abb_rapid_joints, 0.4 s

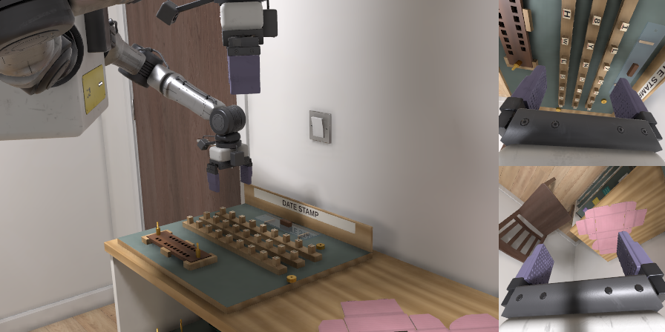R joints 139 75 -120 126 -70 97 -131, 365 -367 1401, 0 0 -100, 0 100 0, 94. L joints 25 74 -59 115 61 -69 -14, 347 407 1023, 0 0 -100, 83 56 0, 94. Torso joints 662. Base. Camera 332 -1241 1513, 4 96 -26, 100 -5 -4
T_ROB_R: MoveAbsJ [139.0,75.4,-120.2,126.1,-70.5,97.5,-131.1], vmax, fine, tool0;
T_ROB_R: g_MoveTo 94.0;
T_ROB_L: MoveAbsJ [25.4,73.9,-59.2,115.4,61.0,-68.7,-13.8], vmax, fine, tool0;
T_ROB_L: g_MoveTo 94.0;
Set_torso [662.1];
Set_base [0.0,0.0,0.0];

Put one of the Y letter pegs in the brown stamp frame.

T_ROB_R: MoveAbsJ [139.0,75.4,-120.2,126.1,-70.5,97.5,-131.2], vmax, fine, tool0;
T_ROB_L: MoveAbsJ [19.2,86.0,-60.5,114.8,66.0,-55.1,-21.7], vmax, fine, tool0;
Set_base [-0.1,0.1,0.0];
